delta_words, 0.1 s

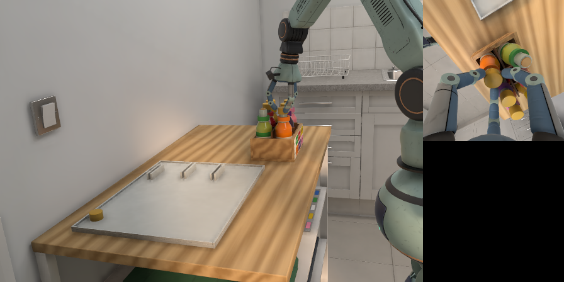R 218 298 1371, -15 99 5, -21 -8 97, 36, tips 0 -25 145, 22 13 146, -23 15 145. Base. Camera 478, -2 28 96, 100 8 0

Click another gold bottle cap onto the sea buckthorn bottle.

R left 3 up 19 near 3 open 2t500498500i502501500m500499500 B500500500
